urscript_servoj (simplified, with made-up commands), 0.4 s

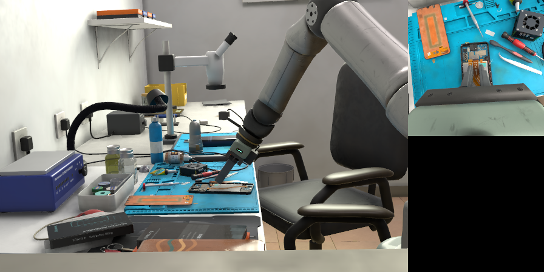R joints 67 51 0 83 52 39 82, 402 -580 836, 57 -9 -81, -15 -99 1, 14. Torso joints 476. Camera 344 693 1195, 8 -98 -19, -100 -7 -4
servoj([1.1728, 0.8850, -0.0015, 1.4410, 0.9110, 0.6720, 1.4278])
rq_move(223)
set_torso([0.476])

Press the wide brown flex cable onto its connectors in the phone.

servoj([1.1748, 0.8964, 0.0041, 1.4455, 0.9235, 0.6525, 1.4194])
rq_move(234)
